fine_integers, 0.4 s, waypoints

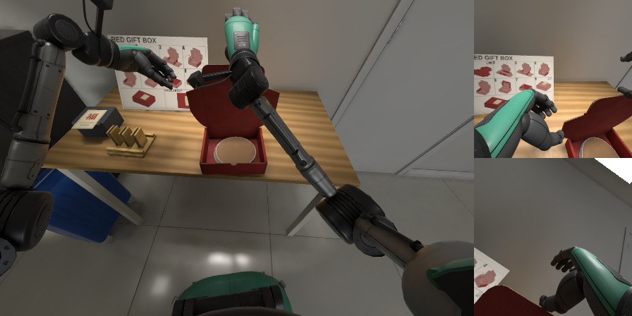R 680 -63 1096, 91 -3 -42, 42 -1 91, 63, tips 15 8 124, 21 86 125, 4 85 125, -12 86 121, -28 88 109. L 660 124 1012, -2 -66 -75, -100 2 1, 37, tips 15 -21 125, 21 -72 125, 4 -73 125, -13 -73 122, -27 -75 109. Base. Camera 158 -10 1246, 63 -9 -77, -12 -99 2
67981,-6278,109638,15322,14932,9555,6251,1492,789,12416,2080,8568,12504,434,8513,12528,-1227,8591,12137,-2781,8798,10914,66009,12352,101180,17746,-18137,6687,3695,1535,-2055,12471,2082,-7247,12547,377,-7253,12520,-1251,-7317,12181,-2713,-7476,10946,0,0,0

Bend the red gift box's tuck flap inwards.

65023,-6001,107333,15410,15099,9511,6348,1498,644,12409,2078,8582,12504,436,8527,12531,-1225,8605,12138,-2716,8732,10915,65912,12381,101225,17738,-18143,6692,3689,1513,-2056,12459,2079,-7252,12545,361,-7323,12564,-1249,-7323,12177,-2717,-7492,10946,-1,-3,-3
